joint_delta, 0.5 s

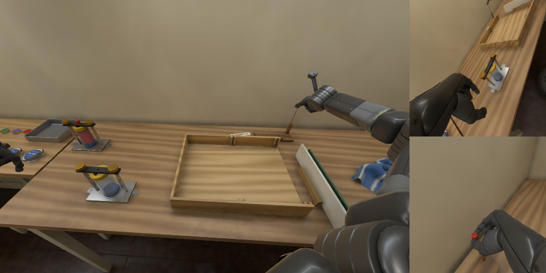R joints 105 83 -115 65 -131 40 -61, 483 -786 194, 71 -9 -70, -12 -99 1, 3, tips 15 33 124, 16 59 125, 6 44 66, -9 40 58, -21 40 53. L joints 82 52 -61 71 105 -84 -47, 536 308 237, 0 0 -100, -41 91 0, 22, tips 15 -21 124, 15 -73 125, 6 -43 74, -10 -40 66, -22 -40 59. Torso joints 374. Base. Head -27 39. Camera 69 -41 576, 69 -35 -64, -46 -89 0

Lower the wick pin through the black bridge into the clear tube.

R590540600642512663388497t501514495i502488495m500501497r499501498l500501498 L500500500500500500500501t500500500i500500500m500500499r500500500l500500500 B500500500 E501500
